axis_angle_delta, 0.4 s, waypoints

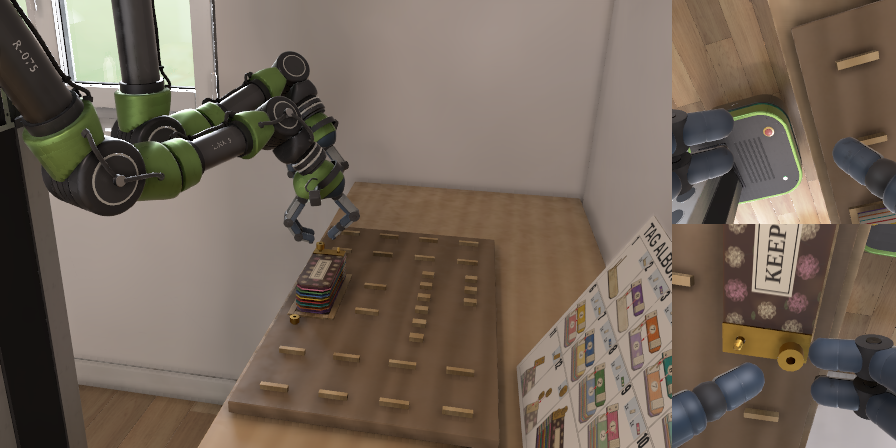R 383 269 99, 4 7 -100, -97 -23 -6, 23, tips 0 -19 129, 12 21 130, -12 21 130. L 319 483 131, 0 0 -100, 93 -36 0, 53, tips 0 36 133, 12 -35 134, -12 -35 134. Base. Camera 638 -836 583, -19 91 -37, 98 21 1

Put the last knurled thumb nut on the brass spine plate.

right position: -0.4 -3.9 0.9; rotation: 0.44 0.00 -0.90 52.5; gripper: 2.3; thumb: 0.0 -0.1 0.0; index: 0.0 -0.1 0.0; middle: 0.0 -0.2 0.0
left position: 0.0 0.0 0.1; rotation: 0.13 0.03 -0.99 0.5; gripper: 5.3; thumb: 0.0 0.0 0.0; index: 0.0 0.0 0.0; middle: 0.0 0.0 0.0
base: 0.0 0.0 0.0
